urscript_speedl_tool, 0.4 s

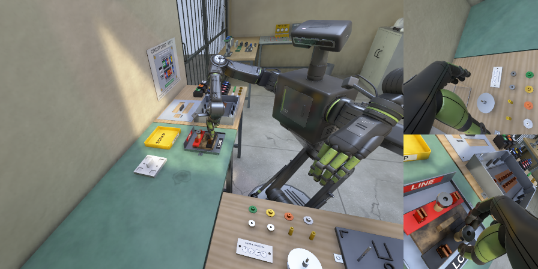R 3 611 873, 1 100 -1, -16 2 99, 36, tips 15 21 124, 24 73 125, 6 72 125, -10 40 66, -21 39 59. L 297 365 342, 0 100 0, 93 0 36, 96, tips 15 12 123, 21 -106 124, 4 -106 125, -13 -107 122, -28 -104 102. Base. Camera 1537, -5 58 81, 100 8 0

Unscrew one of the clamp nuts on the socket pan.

speedl(in_tool([0.000, -0.001, 0.000, -0.01, -0.01, -0.06]), a=5) # right
rq_move(196) # right
set_thumb([0.000, 0.020, 0.000]) # right
set_index([0.000, -0.021, 0.000]) # right
set_middle([0.000, -0.021, 0.000]) # right
set_ring([0.000, 0.000, 0.000]) # right
set_little([0.000, 0.000, 0.000]) # right
speedl(in_tool([0.000, 0.000, 0.000, 0.00, 0.00, 0.00]), a=5) # left
rq_move(0) # left
set_thumb([0.000, 0.000, 0.000]) # left
set_index([0.000, 0.000, 0.000]) # left
set_middle([0.000, 0.000, 0.000]) # left
set_ring([0.000, 0.000, 0.000]) # left
set_little([0.000, 0.000, 0.000]) # left
set_base([0.000, 0.000, 0.000])
